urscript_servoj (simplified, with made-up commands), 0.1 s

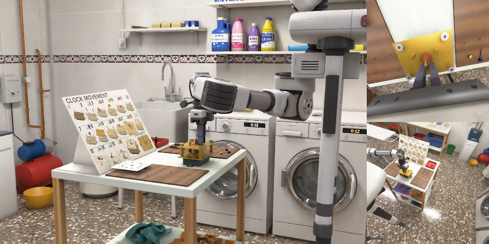R joints -67 98 80 134 78 92 113, 578 -7 85, 0 0 -100, -3 -100 0, 11. Torso joints 622. Base. Camera 53 1456 403, 37 -91 -16, -93 -38 0
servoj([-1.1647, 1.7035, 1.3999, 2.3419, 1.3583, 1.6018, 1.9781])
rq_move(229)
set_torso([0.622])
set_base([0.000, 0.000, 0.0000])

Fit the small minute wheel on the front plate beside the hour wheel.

rq_move(199)
set_base([0.000, 0.000, 0.0002])
